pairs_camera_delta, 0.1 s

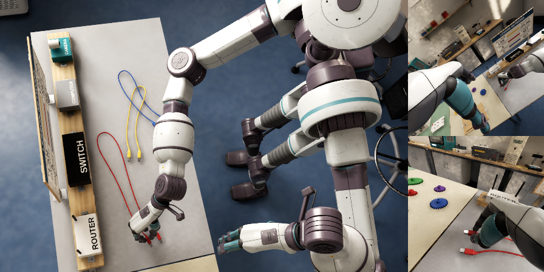R -206 366 1631, 3 67 75, -93 28 -22, 0, tips 22 43 153, 24 71 155, 9 54 82. L 120 277 1189, -13 36 92, 98 -7 16, 119, tips 21 14 152, 30 -130 154, 6 -130 154. Base. Camera 1711, 12 -36 -92

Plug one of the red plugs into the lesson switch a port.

R: position x=+1 y=-2 z=-6 rotation rx=+0.1 ry=+0.0 rz=-0.1 thumb thumb_x=+1 thumb_y=+6 thumb_z=-1 index index_x=+1 index_y=-6 index_z=-2 middle middle_x=+0 middle_y=+1 middle_z=-3 | L: position x=+0 y=+0 z=+0 | base forward=+0 left=+0 turn_left=+0.0
